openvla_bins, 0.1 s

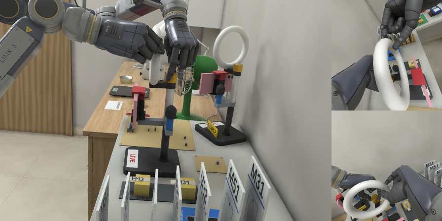R -25 -137 700, 55 29 78, 81 6 -59, 8, tips 15 31 124, 16 62 125, 7 45 63, -10 43 56, -22 42 51. L 14 -94 786, -15 93 33, -38 -36 85, 5, tips 1 -33 124, 28 -61 126, 6 -45 69, -10 -42 61, -22 -41 55. Camera 453, 9 -93 -35

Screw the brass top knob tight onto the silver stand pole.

128 128 128 128 128 128 0 128 128 128 128 128 128 128 128 128 128 128 128 128 128 128 128 128 128 128 128 128 2 123 135 130 132 121 131 128 128 128 128 128 128 128 128 128
